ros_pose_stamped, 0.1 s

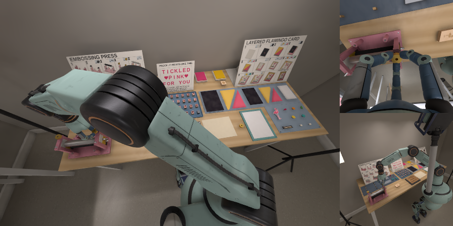R 285 539 146, -1 0 -100, -64 -77 1, 18, tips 0 -17 146, 15 8 146, -16 9 145. Base. Camera 37 201 694, 47 -7 -88, -14 -99 0
pose: {position: {x: 0.2850, y: 0.5387, z: 0.1463}, orientation: {x: 0.940, y: -0.342, z: -0.006, w: 0.005}}
gripper: {position: 0.0184}
thumb: {thumb_x: 0.0000, thumb_y: -0.0166, thumb_z: 0.1458}
index: {index_x: 0.0151, index_y: 0.0080, index_z: 0.1463}
middle: {middle_x: -0.0155, middle_y: 0.0090, middle_z: 0.1453}
base: {forward: 0.0000, left: 0.0000, turn_left: 0.000}

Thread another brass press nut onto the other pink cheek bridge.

pose: {position: {x: 0.2850, y: 0.5387, z: 0.1443}, orientation: {x: 0.940, y: -0.342, z: -0.006, w: 0.005}}
gripper: {position: 0.0034}
thumb: {thumb_x: 0.0000, thumb_y: -0.0062, thumb_z: 0.1409}
index: {index_x: -0.0006, index_y: -0.0011, index_z: 0.1373}
middle: {middle_x: -0.0025, middle_y: 0.0018, middle_z: 0.1384}
